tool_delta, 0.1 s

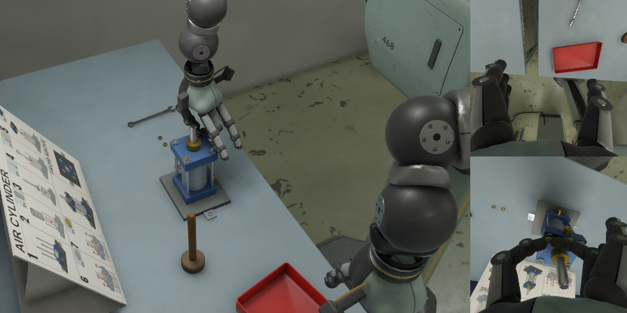R -48 839 883, 0 100 -1, 76 0 -65, 4, tips 0 -12 129, 23 91 138, 0 10 130, -23 92 138. L 193 656 337, 0 100 0, -47 0 88, 126, tips 0 76 145, 23 -74 147, 0 -74 147, -23 -74 147. Base. Camera 996, 3 72 69, 100 -4 0

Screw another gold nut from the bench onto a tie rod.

R500500500500500545496t500507496i500494504m500490494r500497502 L500500500500500500500 B500500500
